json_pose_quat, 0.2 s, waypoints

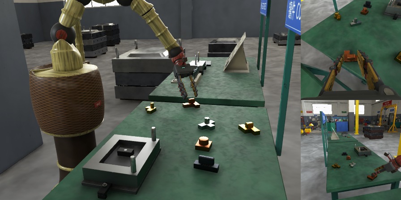R 672 182 64, 46 -56 -69, -78 -63 0, 48. Camera 1055 -1116 501, -41 85 -33, 91 41 -5
{"arm": {"position": [0.672, 0.182, 0.064], "rotation": [0.171, 0.830, -0.395, 0.356], "gripper": 0.048}}

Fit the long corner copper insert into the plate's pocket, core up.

{"arm": {"position": [0.679, 0.174, 0.054], "rotation": [0.169, 0.831, -0.391, 0.359], "gripper": 0.009}}
